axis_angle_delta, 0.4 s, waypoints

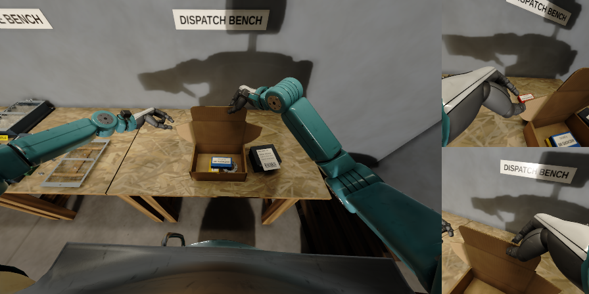R 558 -13 301, 11 57 -81, 99 2 15, 0, tips 15 35 124, 17 48 124, 6 45 73. L 557 239 217, 7 -82 -57, -100 -8 0, 11, tips 15 -29 124, 16 -66 125, 6 -44 74. Base. Head 2 51. Camera 98 3 643, 63 3 -78, 4 -100 0

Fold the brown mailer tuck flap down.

right position: -1.7 -0.1 -0.6; rotation: 0.03 -1.00 -0.02 16.9; thumb: 0.2 1.7 -0.6; index: 0.2 -0.8 -0.4; middle: 0.0 0.1 -0.4
left position: 0.0 0.0 0.0; gripper: 1.1; thumb: 0.0 0.0 0.0; index: 0.0 0.0 0.0; middle: 0.0 0.0 0.0
base: 0.0 0.0 0.0
